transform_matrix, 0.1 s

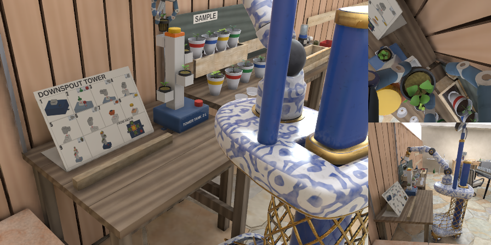R 708 78 457, 36 12 -93, 70 -69 19, 59, tips 0 -39 147, 31 18 146, -32 19 147. Base. Camera -640 733 710, 78 -44 -45, -49 -87 0
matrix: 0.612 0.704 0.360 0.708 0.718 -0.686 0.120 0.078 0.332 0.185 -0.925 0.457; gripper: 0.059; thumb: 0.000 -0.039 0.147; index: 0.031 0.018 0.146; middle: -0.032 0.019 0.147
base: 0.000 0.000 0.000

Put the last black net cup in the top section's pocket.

matrix: 0.611 0.705 0.360 0.707 0.719 -0.685 0.120 0.077 0.331 0.185 -0.925 0.455; gripper: 0.041; thumb: 0.000 -0.033 0.145; index: 0.026 0.016 0.145; middle: -0.025 0.013 0.145
